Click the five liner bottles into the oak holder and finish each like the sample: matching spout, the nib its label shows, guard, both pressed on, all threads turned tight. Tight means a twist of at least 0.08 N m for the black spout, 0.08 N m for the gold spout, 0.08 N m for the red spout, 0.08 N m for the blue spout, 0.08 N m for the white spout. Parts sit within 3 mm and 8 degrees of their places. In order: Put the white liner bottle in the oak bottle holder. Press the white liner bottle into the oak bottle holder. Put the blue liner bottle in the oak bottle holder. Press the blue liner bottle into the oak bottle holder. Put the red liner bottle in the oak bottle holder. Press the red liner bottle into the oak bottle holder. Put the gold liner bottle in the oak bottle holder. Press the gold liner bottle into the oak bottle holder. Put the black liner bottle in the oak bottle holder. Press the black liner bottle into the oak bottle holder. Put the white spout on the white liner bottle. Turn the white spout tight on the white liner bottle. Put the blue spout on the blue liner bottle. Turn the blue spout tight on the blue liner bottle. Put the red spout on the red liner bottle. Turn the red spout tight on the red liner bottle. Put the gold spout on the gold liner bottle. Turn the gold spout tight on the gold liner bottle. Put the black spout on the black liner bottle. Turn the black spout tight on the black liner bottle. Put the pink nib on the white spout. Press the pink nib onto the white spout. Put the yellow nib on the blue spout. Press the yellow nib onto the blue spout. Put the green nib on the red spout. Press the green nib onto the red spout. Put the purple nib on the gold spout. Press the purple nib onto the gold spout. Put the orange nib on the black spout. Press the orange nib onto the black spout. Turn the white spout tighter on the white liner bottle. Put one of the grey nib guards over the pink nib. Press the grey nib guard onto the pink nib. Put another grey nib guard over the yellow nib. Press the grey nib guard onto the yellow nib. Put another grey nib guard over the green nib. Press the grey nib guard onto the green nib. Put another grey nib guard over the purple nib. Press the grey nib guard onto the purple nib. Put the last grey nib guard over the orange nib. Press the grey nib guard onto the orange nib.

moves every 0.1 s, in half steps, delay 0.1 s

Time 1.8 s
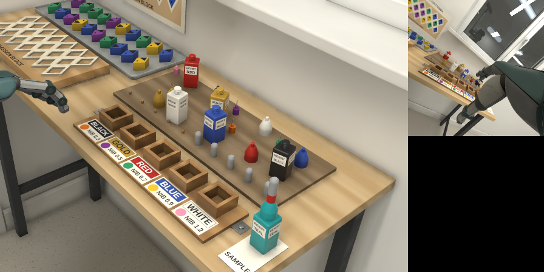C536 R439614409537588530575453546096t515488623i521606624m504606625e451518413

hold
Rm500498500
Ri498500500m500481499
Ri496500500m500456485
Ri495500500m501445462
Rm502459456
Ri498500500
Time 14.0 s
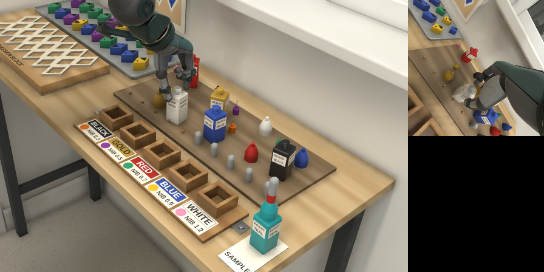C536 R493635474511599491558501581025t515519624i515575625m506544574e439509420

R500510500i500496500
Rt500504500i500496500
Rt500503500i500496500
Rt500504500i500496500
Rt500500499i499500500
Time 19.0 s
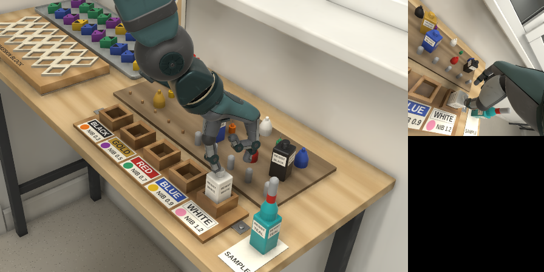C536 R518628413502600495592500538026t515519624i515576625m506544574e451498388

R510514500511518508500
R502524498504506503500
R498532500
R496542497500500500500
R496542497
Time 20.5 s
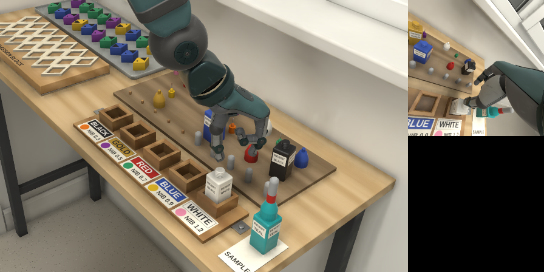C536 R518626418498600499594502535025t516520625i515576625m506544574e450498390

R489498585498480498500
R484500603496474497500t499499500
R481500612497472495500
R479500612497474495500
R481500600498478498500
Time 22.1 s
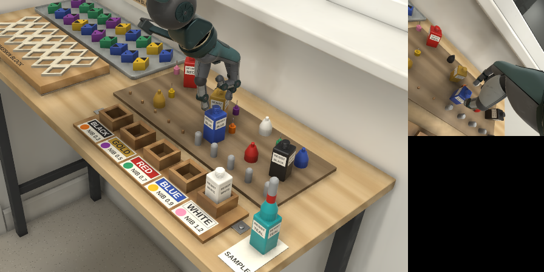C536 R512630459504600495577500564026t515518625i515576625m506544574e446508410

R498536500t500505500i500496500
R500520500502502500500
R500508500t500505500
R500502500500500500500t500505500i500496500
Rt500504500
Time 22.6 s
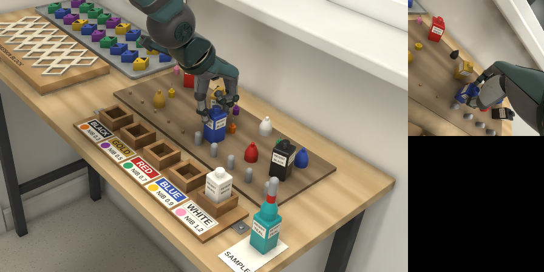C536 R512636459504600496578500563020t515523625i515572625m506544574e448512411

Rt500505500i500496501
Rt500501499i500501500
R500502500500498500500t500502499i500498499m500500499
R500504500495490495500m500500498
R498504502489480490500t500504500i500496500m500500497
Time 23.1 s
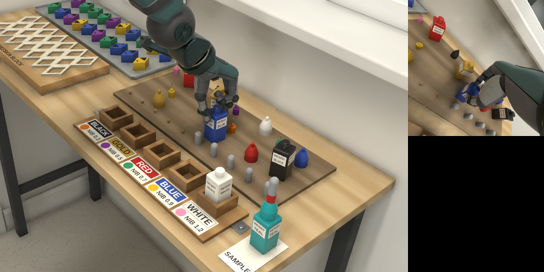C536 R512637459505600494576500565016t515526624i515570625m506544573e448512411

R496504501484470485500
R496498501484468483500
R496476501490478488500
R498452500
R497446491
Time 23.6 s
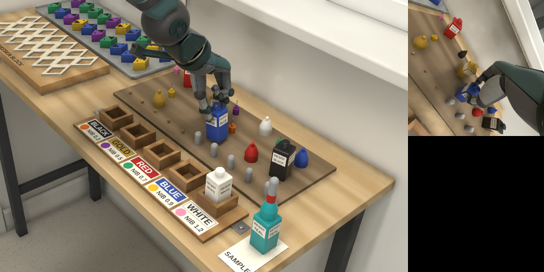C536 R512632459518597486561500579015t515526625i515570626m506544571e446508411

R493458481500502500500
R488478462502506502500
R481492442502510502500
R472496417502514502500
R467496400504518503500
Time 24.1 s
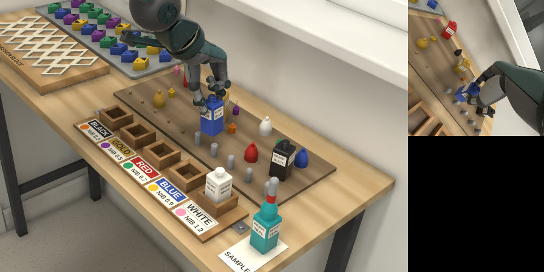C536 R507626446516598486566500575015t515526625i515570626m506544571e443499405

R466498402502518502500
R473500415502516502500
R481506438500512502500
R488512458500508502500
R495510479
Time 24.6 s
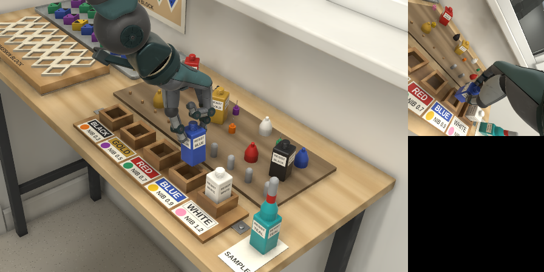C536 R500627427513598486575499566015t515526625i515570626m506544571e444493397

hold
hold
hold
R495510503498496498500
R491518507496492497500
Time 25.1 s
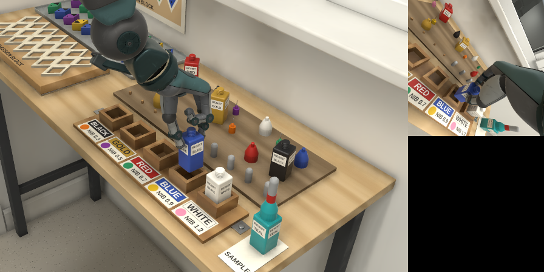C536 R500628426513598486575500566015t515526625i515570626m506544571e444494397

R493520505496494497500
R498516502
R503518496
R505518495
R505518497
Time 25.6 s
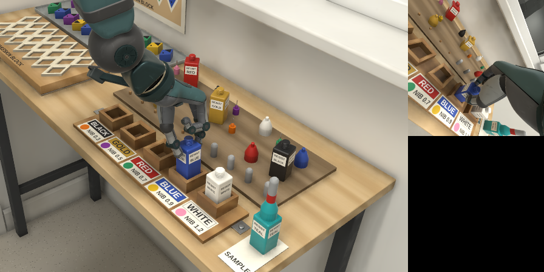C536 R499633426515598484573500568015t515526625i515570626m506544571e447498399

R503518496t499502499i500497499
R502512498t500501500i500499500
Rt500499500i500501500
Rt500497500i500504500
Rt500495500i500505500
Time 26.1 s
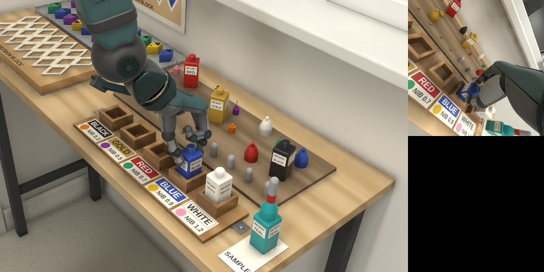C536 R500636426515598484573500568018t515525625i515572626m506544571e448500399

Rt500492500i500505500m500500502
Rt500495500i500502500
Rm500500503
R500498500502502500500
R504478501504506503500
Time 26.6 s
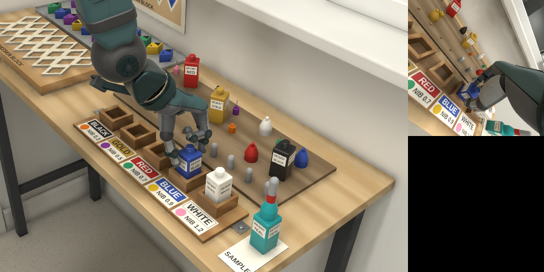C536 R500636426515598485574500568026t515518625i515576626m506543574e448500399

R512458502507514507500
R523458506514526512500
R533470511520536515500
R533488511518534515500
R525502508514526512500
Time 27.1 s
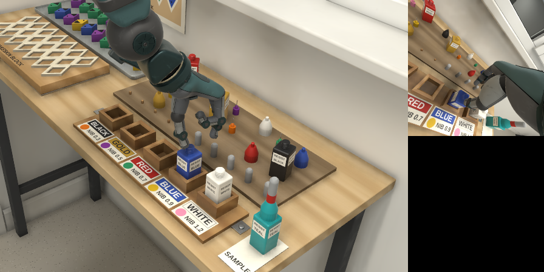C536 R505628429502600496587501549026t515518625i515576626m506544574e446496396

R512516502507514507500
R502524500
R496532497
R496542497500500500500
R497544495
